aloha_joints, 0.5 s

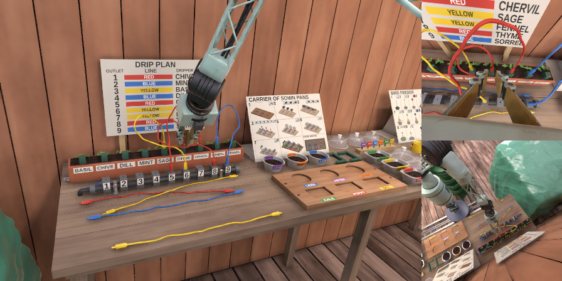R joints 57 52 102 -112 24 143, 450 -879 154, -2 -65 -76, -100 6 -2, 24. Torso joints 266. Base. Camera 774 165 602, -35 -85 -38, -93 36 6
[0.994, 0.914, 1.779, -1.952, 0.416, 2.504, 0.13, 0.266, 0.000, 0.000, 0.000]

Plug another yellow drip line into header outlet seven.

[0.921, 0.832, 1.876, -1.701, 0.529, 2.024, 0.13, 0.266, 0.000, 0.000, 0.000]
